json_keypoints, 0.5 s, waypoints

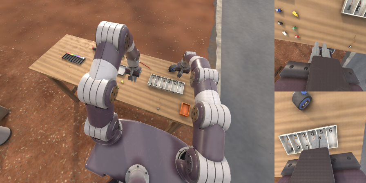R 660 -83 130, 22 0 -97, 2 -100 0, 6. L 446 220 183, -1 0 -100, 1 -100 0, 12. Camera 6 25 839, 47 18 -86, 36 -93 0
{"right": {"points": [633.8, -82.6, 247.2, 660.2, -69.8, 130.1, 660.7, -95.4, 130.2]}, "left": {"points": [446.6, 219.7, 302.8, 445.9, 204.2, 182.7, 445.7, 235.8, 182.8]}}

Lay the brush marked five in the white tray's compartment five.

{"right": {"points": [616.2, -82.3, 207.4, 636.8, -69.3, 89.2, 637.3, -95.5, 89.3]}, "left": {"points": [447.3, 219.6, 302.4, 446.5, 204.1, 182.4, 446.3, 235.7, 182.4]}}
